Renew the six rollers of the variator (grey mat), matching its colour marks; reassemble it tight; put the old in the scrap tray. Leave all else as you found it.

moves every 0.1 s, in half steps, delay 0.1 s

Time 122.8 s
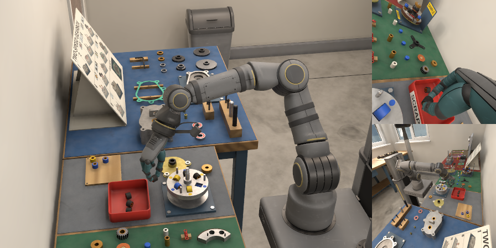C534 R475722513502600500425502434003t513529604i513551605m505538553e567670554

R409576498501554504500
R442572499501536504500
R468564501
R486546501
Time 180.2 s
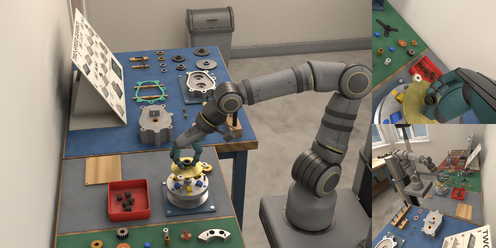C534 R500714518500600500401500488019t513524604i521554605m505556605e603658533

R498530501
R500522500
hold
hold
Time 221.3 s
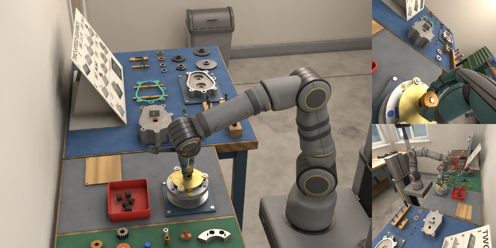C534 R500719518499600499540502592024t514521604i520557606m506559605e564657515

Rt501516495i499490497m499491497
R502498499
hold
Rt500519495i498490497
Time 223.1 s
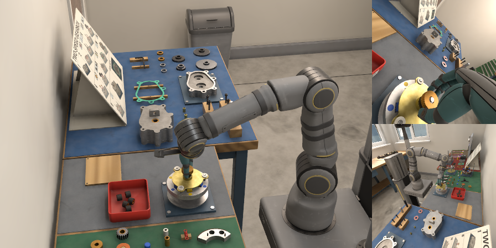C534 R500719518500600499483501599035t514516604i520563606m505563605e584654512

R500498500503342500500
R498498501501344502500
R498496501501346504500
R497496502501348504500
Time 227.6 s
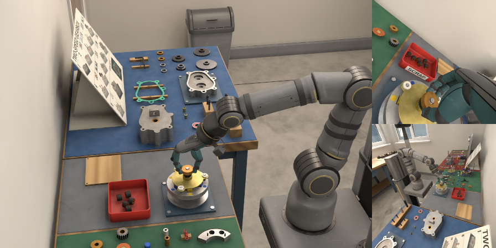C534 R500719518501600500408501539023t510522604i521556606m504558604e601655513

R500498503501558502500
R498498501500552500500
R498498501500548500500
R498498501500548500500t508531487i495480492m501486495
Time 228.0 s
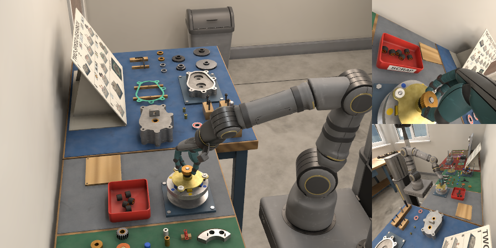C534 R500719518500600500425500567022t510522604i523556606m503557604e597655510

R498498501500548500500t509534485i494479491m501484494
R498498501500548500500
R498500501500548500500t510534484
R501500502500548500500
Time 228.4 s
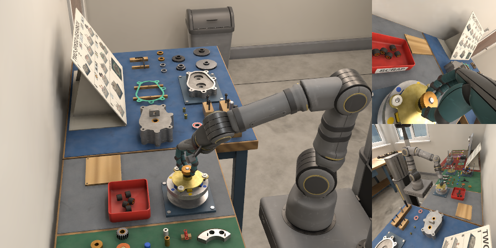C534 R500718518500600500444500583023t510521604i520556606m504557605e592654510

R501500502502548499500
R501500502499548498500
R500500500499546498500
R501498502500542500500
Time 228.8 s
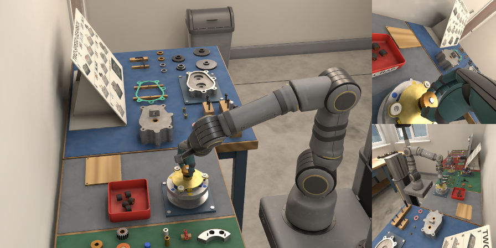C534 R500718518500600500467500594023t510521604i520557606m504557605e585654511

R501498502500532500500
R501500502500526500500
R501500502499520498500
R500500500499518498500
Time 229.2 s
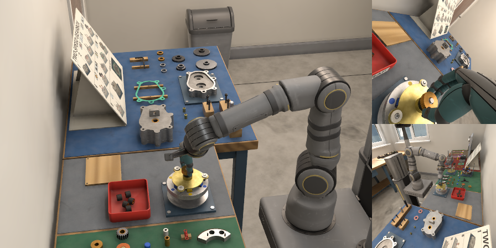C534 R500718518499600500482500598023t509521604i519557606m504557605e582654512

R500500500499518498500t512535484i498477491m500485493
R500500500500518500500
R500498500500516500500
R500498500500516500500t514535484
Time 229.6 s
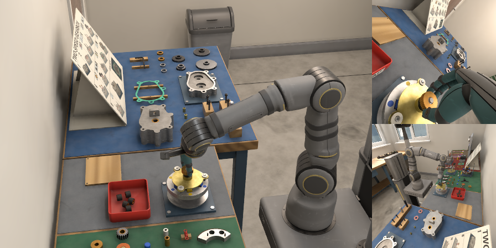C534 R500719518500600500492500600022t508521604i521556606m505557605e578654512

R500500500500516500500
R500500500500518500500
R498500501500498500500
Rt516535484i495477490
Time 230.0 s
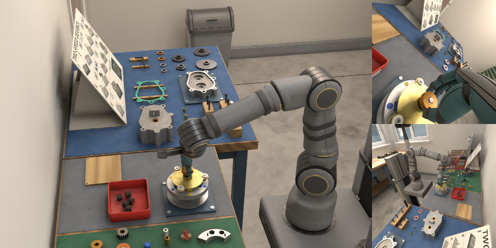C534 R500719518500600500499500600022t508522604i522556606m505557605e577654513

hold
hold
Rt515536483i501477491m499486494
R497500500500504500500
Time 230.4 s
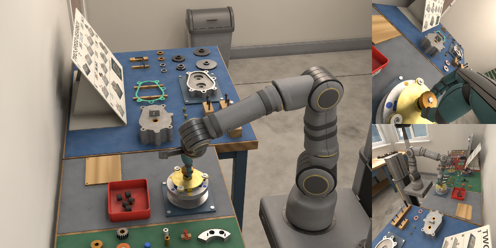C534 R500719518500600500495500600023t510521604i514557605m505556604e578654512

R494500499500514500500
R494500499500526500500i501476491m500489496
R493500500500534500500
R492500499500538500500i497475490m501492497
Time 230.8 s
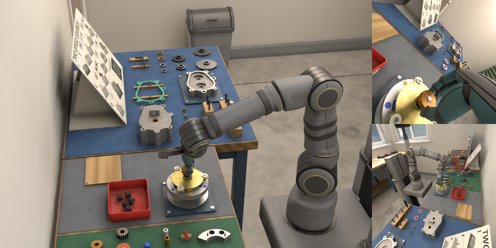C534 R501718518500600500502500600021t512521604i522557606m504552604e576654513

R490500500500538500500t512535483i492475489
R488500501500538500500
R488500501498538501500i489475488m500491496
R490500503500534503500
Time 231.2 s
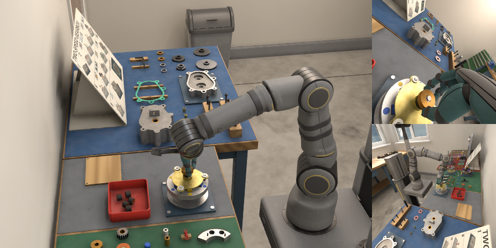C534 R501719518501600500522499598019t509523604i528555605m505553604e570655514

R490500503501524502500t516534483i489474487
Rt517534483i492474488
R492500503500506500500
hold
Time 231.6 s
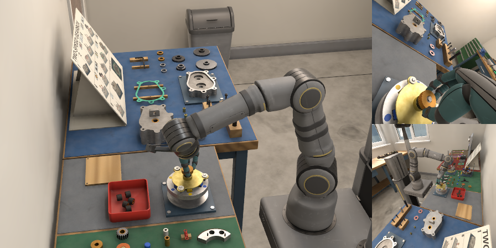C534 R501719518500600501533499594021t509522604i522556606m504554604e567656514

hold
R497500502500500500500
Rt518535482
hold
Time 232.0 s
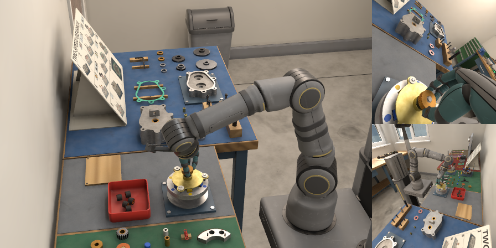C534 R501718518500600500533499594021t509522604i522556606m504554604e568656514

hold
R498500501500500500500
hold
hold
hold
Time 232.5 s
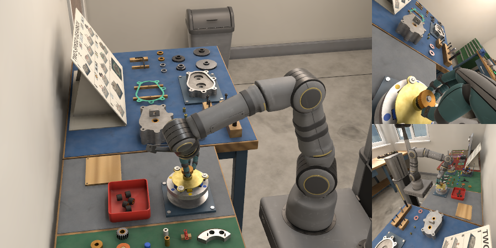C534 R501718518500600501532499595021t511522604i522557606m505553604e568656514

Rm500492497
R494500502t511521493i496484495m500495499
R492500503500504500500t501502500i499498500m500499500
R490500503498506501500t500499500i500501500m500501500
Rt501499500i500501500m500501500
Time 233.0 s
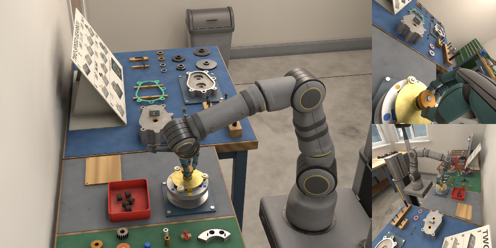C534 R501718518500600501533499594024t509520604i522558606m504554605e568656514

Rt502499499i500502499m500502499
Rt502498500i500502500m500502500
Rt502493500i499507500m501508500
R497500502t503487500i499511500m501515500
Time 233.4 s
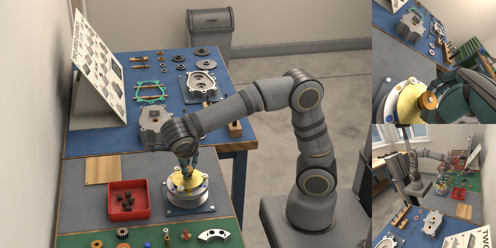C534 R500719518500600500534500594031t511517604i522562606m504559605e567656515

Rt502485500i498514499m501521499
Rt501484500i499516499m500519500
Ri499511500m500510501
Rt500494500m500503501
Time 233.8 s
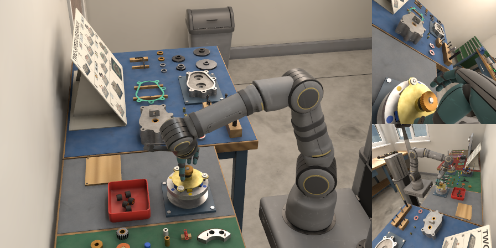C534 R500719518500600500534500594065t513501604i521578605m505580605e567656515

hold
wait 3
R500486500
R501462502500498500500
R507432500500488500500
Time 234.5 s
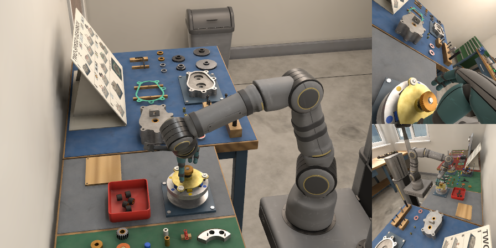C534 R500718518500600500534500594071t513497604i520581606m505581605e567656515

R520406500500470500500
R532392499500454500500
R544392499500440500500
R549402499502436499500
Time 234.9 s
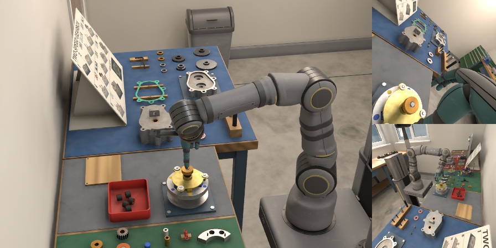C534 R503704518499600500519501598071t513497604i520581606m505581605e574654513

R546416498502436499500
R539430499502444499500
R532442499500454500500
R523458500500466500500
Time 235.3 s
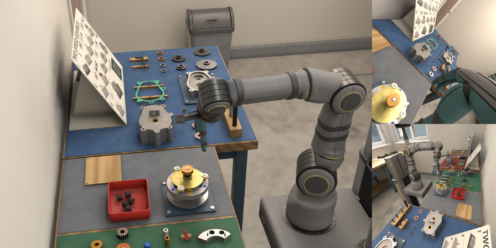C534 R511690518500600500484500599071t513497604i520581606m505581605e593654510

R513474500
hold
hold
hold
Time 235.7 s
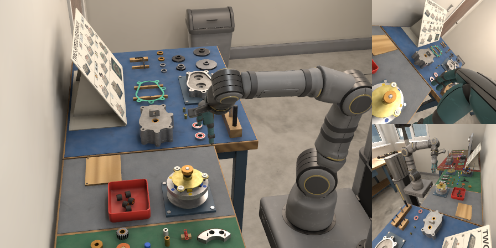C534 R512687518500600500475500597071t513497604i520581606m505581605e597655510

hold
hold
hold
hold
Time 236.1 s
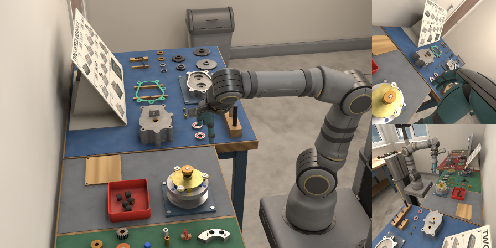C534 R512687518500600500475500597071t513497604i520581606m505581605e597655510

hold
hold
hold
hold
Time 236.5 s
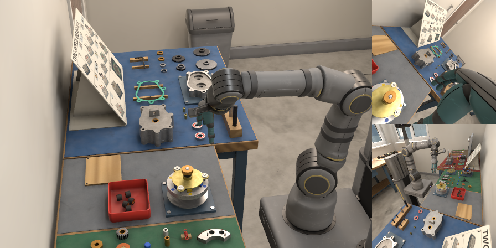C534 R512687518500600500475500597071t513497604i520581606m505581605e597655510

done
